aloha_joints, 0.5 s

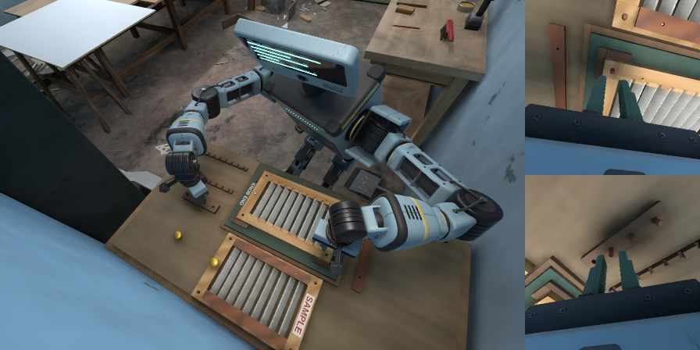R joints 129 9 -89 58 -86 96 52, 630 -61 931, 0 0 -100, -5 -100 0, 20. L joints 150 69 -103 110 -76 100 61, 453 379 980, 0 0 -100, 35 -94 0, 20. Torso joints 334. Base. Camera 698 423 1675, -33 -45 -83, -75 66 -6
[2.626, 1.213, -1.792, 1.924, -1.326, 1.743, 1.069, 0.18, 2.250, 0.154, -1.548, 1.008, -1.493, 1.667, 0.907, 0.18, 0.334, 0.000, 0.000, 0.000]

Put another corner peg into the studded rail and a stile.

[2.626, 1.213, -1.792, 1.924, -1.326, 1.743, 1.069, 0.18, 2.225, 0.154, -1.565, 1.029, -1.520, 1.632, 0.923, 0.18, 0.334, 0.000, 0.000, 0.000]
